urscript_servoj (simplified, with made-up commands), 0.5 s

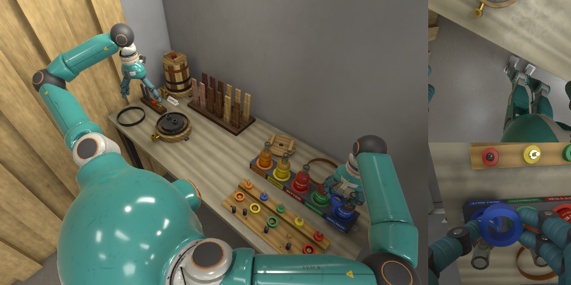R joints 89 77 -66 90 99 -94 -56, 504 -342 1017, 0 1 -100, 0 100 1, 33, tips 0 -25 145, 12 25 147, -12 24 147. L joints 123 111 -79 116 -60 110 -29, 306 398 1173, 0 0 -100, 42 -91 0, 126, tips 0 75 145, 12 -74 147, -12 -74 147. Torso joints 468. Base. Camera -46 -370 1726, 47 51 -72, 70 -72 -5
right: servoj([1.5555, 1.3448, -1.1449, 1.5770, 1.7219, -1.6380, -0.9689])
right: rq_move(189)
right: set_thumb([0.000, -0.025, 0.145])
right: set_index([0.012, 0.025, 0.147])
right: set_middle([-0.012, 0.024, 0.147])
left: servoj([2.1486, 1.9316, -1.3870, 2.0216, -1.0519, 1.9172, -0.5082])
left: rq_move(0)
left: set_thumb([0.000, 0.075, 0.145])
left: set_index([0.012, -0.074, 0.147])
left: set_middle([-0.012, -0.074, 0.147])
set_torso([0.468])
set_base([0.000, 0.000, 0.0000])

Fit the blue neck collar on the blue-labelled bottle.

right: servoj([1.6261, 1.1893, -1.1996, 1.1659, 1.6711, -1.6593, -1.2203])
right: rq_move(220)
right: set_thumb([0.000, -0.008, 0.139])
right: set_index([0.012, 0.011, 0.143])
right: set_middle([-0.012, 0.012, 0.142])
left: servoj([2.1554, 1.9354, -1.3805, 2.0225, -1.0482, 1.9236, -0.5058])
set_torso([0.467])
set_base([0.000, 0.000, 0.0001])
